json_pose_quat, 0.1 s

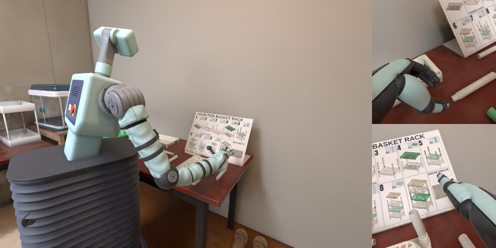R 634 -235 683, 35 82 -46, 94 -30 17, 25, tips 47 87 62, 22 120 82, 4 129 86. L 472 209 697, 16 -44 -88, -98 -21 -7, 34, tips 13 -16 105, 20 -63 105, 5 -63 105. Base. Camera -140 -850 1109, 63 74 -24, 77 -64 2
{"right": {"position": [0.634, -0.235, 0.683], "rotation": [0.244, -0.663, -0.537, -0.461], "gripper": 0.025, "thumb": [0.047, 0.087, 0.062], "index": [0.022, 0.120, 0.082], "middle": [0.004, 0.129, 0.086]}, "left": {"position": [0.472, 0.209, 0.697], "rotation": [0.126, 0.749, -0.616, 0.208], "gripper": 0.034, "thumb": [0.013, -0.016, 0.105], "index": [0.020, -0.063, 0.105], "middle": [0.005, -0.063, 0.105]}, "base": [0.000, 0.000, 0.000]}

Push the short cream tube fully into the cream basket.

{"right": {"position": [0.639, -0.230, 0.680], "rotation": [0.192, -0.661, -0.586, -0.428], "middle": [0.004, 0.128, 0.086]}}
